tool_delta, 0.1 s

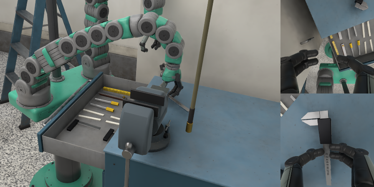R 178 772 1268, 0 100 0, 82 0 58, 10, tips 0 -15 130, 12 12 131, -12 12 131. L 90 657 1511, 0 100 0, -69 0 -73, 42, tips 0 30 130, 12 -29 131, -12 -29 131. Camera 917, 3 52 86, 100 -6 0

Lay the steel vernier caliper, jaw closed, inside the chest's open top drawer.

R507496500500500498490t500511493i500491495m500492495 L500500500500500500501t500500500i500500500m500500500
